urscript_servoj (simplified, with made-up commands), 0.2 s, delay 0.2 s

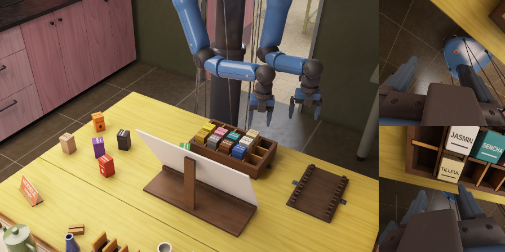R joints -52 19 85 0 -104 52, 370 154 128, 0 0 -100, 0 -100 0, 62. L joints 30 -15 125 0 -110 -30, 301 340 127, 0 0 -100, 0 -100 0, 94. Torso joints 824. Base. Camera 1697 28 1074, -80 -10 -60, -12 99 0
right: servoj([-0.9087, 0.3326, 1.4918, -0.0027, -1.8235, 0.9072])
right: rq_move(87)
left: servoj([0.5169, -0.2634, 2.1781, 0.0006, -1.9125, -0.5184])
left: rq_move(0)
set_torso([0.824])
set_base([0.000, 0.000, 0.0000])

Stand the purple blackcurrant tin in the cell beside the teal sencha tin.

right: servoj([-0.9109, 0.3363, 1.4857, -0.0033, -1.8221, 0.9093])
left: servoj([0.5225, -0.2611, 2.1745, 0.0015, -1.9125, -0.5238])
set_base([0.005, -0.017, 0.0521])
